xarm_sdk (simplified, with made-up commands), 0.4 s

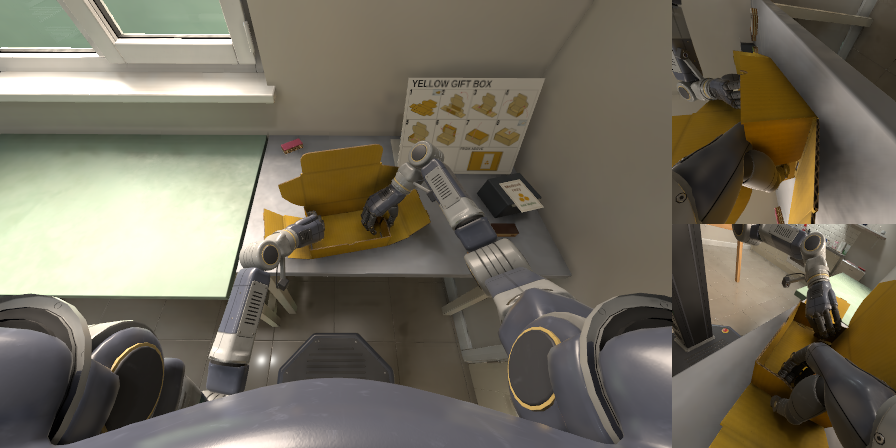R 466 -135 32, -23 -6 -97, -27 96 1, 27, tips 15 26 124, 21 68 125, 4 69 125, -13 69 121, -28 71 110. L 479 79 22, 75 13 -65, -18 98 -1, 0, tips 8 -41 122, 17 -54 126, 4 -53 125, -12 -51 122, -27 -51 109. Base. Head 0 58. Camera 101 0 645, 53 0 -85, 0 -100 0
right.set_servo_cartesian([465.7, -135.2, 31.6, 179.6, -13.8, -164.4])
right.set_gripper_position(243)
right.move_thumb(15.1, 26.1, 124.2)
right.move_index(20.8, 68.1, 125.4)
right.move_middle(4.0, 69.0, 125.2)
right.move_ring(-12.7, 68.9, 121.2)
right.move_little(-28.0, 70.8, 109.6)
left.set_servo_cartesian([479.4, 79.3, 21.5, -179.5, 49.3, -169.4])
left.set_gripper_position(0)
left.move_thumb(8.5, -40.8, 122.4)
left.move_index(16.7, -54.2, 125.7)
left.move_middle(3.7, -52.7, 125.0)
left.move_ring(-12.1, -50.8, 121.5)
left.move_little(-27.1, -51.0, 109.3)
base.move(0.0, 0.0, 0.0)
head.move(-0.1, 58.1)

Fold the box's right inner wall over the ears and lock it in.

right.set_servo_cartesian([465.6, -135.1, 30.9, 179.6, -13.8, -164.3])
right.set_gripper_position(263)
right.move_thumb(15.0, 25.0, 124.1)
right.move_index(20.8, 69.0, 125.4)
right.move_middle(4.0, 69.3, 125.2)
right.move_ring(-12.6, 68.9, 121.1)
right.move_little(-27.9, 70.8, 109.4)
left.set_servo_cartesian([475.6, 76.8, 10.8, -179.7, 48.4, -170.2])
left.move_thumb(17.5, -65.2, 111.6)
left.move_index(19.3, -37.7, 118.7)
left.move_middle(4.3, -46.4, 122.1)
left.move_ring(-11.6, -47.5, 120.2)
left.move_little(-26.9, -50.5, 109.1)
base.move(0.2, -0.1, 0.0)
